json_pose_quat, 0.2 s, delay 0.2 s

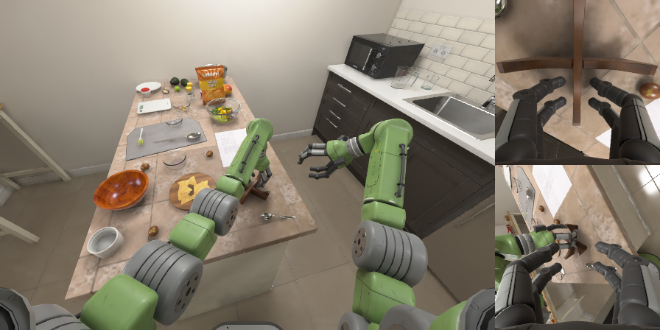R 591 -218 176, 24 67 -70, -25 -66 -71, 53, tips 18 -35 147, 18 35 146, -18 34 147, -18 -35 146. L 640 -39 40, 0 1 -100, 55 84 0, 36, tips 18 26 147, 18 -26 146, -18 -26 147, -18 26 146. Base. Head 0 45. Camera 117 -2 650, 71 0 -71, 0 -100 0
{"right": {"position": [0.591, -0.218, 0.176], "rotation": [0.378, -0.909, 0.164, -0.066], "gripper": 0.053, "thumb": [0.018, -0.035, 0.147], "index": [0.018, 0.035, 0.146], "middle": [-0.018, 0.034, 0.147], "ring": [-0.018, -0.035, 0.146]}, "left": {"position": [0.640, -0.039, 0.040], "rotation": [0.003, -0.284, -0.959, -0.003], "gripper": 0.036, "thumb": [0.018, 0.026, 0.147], "index": [0.018, -0.026, 0.146], "middle": [-0.018, -0.026, 0.147], "ring": [-0.018, 0.026, 0.146]}, "base": [0.000, 0.000, 0.000], "head": [0.000, 0.780]}

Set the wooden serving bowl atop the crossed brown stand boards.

{"right": {"position": [0.591, -0.218, 0.177], "gripper": 0.054, "thumb": [0.018, -0.035, 0.146], "middle": [-0.018, 0.035, 0.147]}, "left": {"position": [0.628, 0.003, 0.094], "rotation": [-0.022, -0.231, -0.973, 0.008], "gripper": 0.037, "thumb": [0.018, 0.027, 0.146], "index": [0.018, -0.027, 0.146], "middle": [-0.018, -0.027, 0.147], "ring": [-0.018, 0.027, 0.146]}}
